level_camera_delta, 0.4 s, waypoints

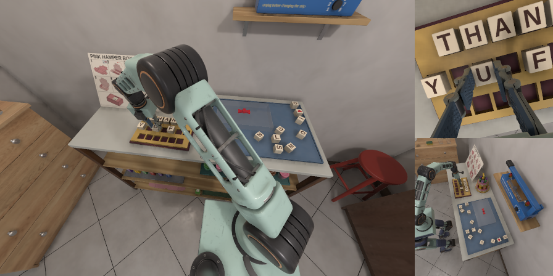R -280 561 491, 3 99 17, 99 0 -16, 33. Base. Camera 1431, 0 81 59, 100 0 0

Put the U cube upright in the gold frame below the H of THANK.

R500499500500499500515 B500500500
